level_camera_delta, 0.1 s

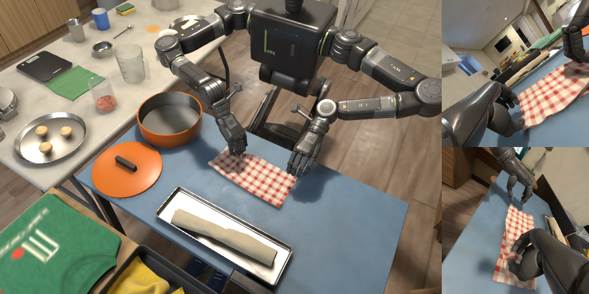R 52 884 766, -1 100 1, 65 1 -76, 20, tips 16 35 122, 21 70 124, 4 71 125, -12 69 122, -27 71 110. L 245 874 655, -24 90 -36, 50 43 75, 29, tips 15 -25 124, 21 -69 125, 4 -69 125, -12 -69 122, -28 -71 109. Base. Camera 1691, 0 76 65, 100 0 0

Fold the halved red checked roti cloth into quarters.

R508487488500495500513t500488503i500504501m500504501r500505500l500505500 L518484491510508504523t500513500i500487500m500487500r500487500l500488500
